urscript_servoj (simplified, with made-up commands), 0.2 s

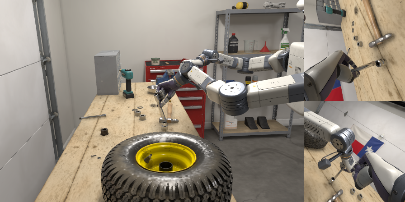R joints 57 64 -48 115 79 -34 3, 583 -178 240, 42 39 -82, 60 55 58, 0, tips 21 44 80, 17 48 125, 6 43 74, -10 40 67, -22 38 59. L joints 75 -1 -72 68 30 -71 -3, 698 -84 133, 48 43 -76, -57 82 10, 2, tips 17 -34 124, 16 -58 125, 7 -45 62, -10 -43 55, -22 -42 51. Torso joints 731. Base. Camera 564 1111 511, 14 -95 -29, -99 -14 -2
right: servoj([0.9887, 1.1145, -0.8343, 2.0024, 1.3729, -0.5950, 0.0547])
right: rq_move(255)
right: set_thumb([0.021, 0.044, 0.080])
right: set_index([0.017, 0.048, 0.125])
right: set_middle([0.006, 0.043, 0.074])
right: set_ring([-0.010, 0.040, 0.067])
right: set_little([-0.022, 0.038, 0.059])
left: servoj([1.3131, -0.0174, -1.2596, 1.1800, 0.5292, -1.2470, -0.0597])
left: rq_move(249)
left: set_thumb([0.017, -0.034, 0.124])
left: set_index([0.016, -0.058, 0.125])
left: set_middle([0.007, -0.045, 0.062])
left: set_ring([-0.010, -0.043, 0.055])
left: set_little([-0.022, -0.042, 0.051])
set_torso([0.731])
set_base([0.000, 0.000, 0.0000])

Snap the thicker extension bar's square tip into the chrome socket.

right: servoj([0.9888, 1.1159, -0.8336, 2.0031, 1.3746, -0.5949, 0.0542])
right: set_thumb([0.021, 0.045, 0.080])
right: set_index([0.017, 0.049, 0.125])
left: servoj([1.3420, -0.0376, -1.2866, 1.1377, 0.5714, -1.2649, -0.0588])
left: rq_move(255)
left: set_thumb([0.019, -0.060, 0.113])
left: set_index([0.021, -0.032, 0.112])
left: set_ring([-0.010, -0.043, 0.056])
left: set_little([-0.021, -0.041, 0.051])
set_base([0.000, 0.000, -0.0001])
